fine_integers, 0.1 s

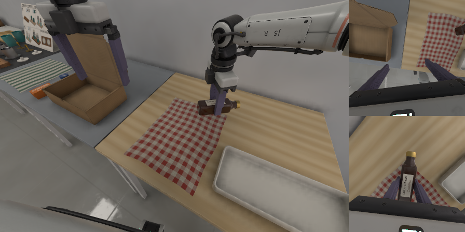R 553 -57 76, 3 -10 -99, -94 -34 0, 46. L 441 290 227, 0 0 -100, 0 -100 0, 128. Base. Camera 148 17 432, 67 14 -73, 21 -98 0
55311,-5717,7582,25206,-17701,1263,4556,44121,28993,22685,-31413,-22,0,12800,0,0,0

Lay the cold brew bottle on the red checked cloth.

53135,-1676,7759,22724,-20687,1091,3553,44092,29005,22675,-31423,-21,-8,12800,-1,-1,0
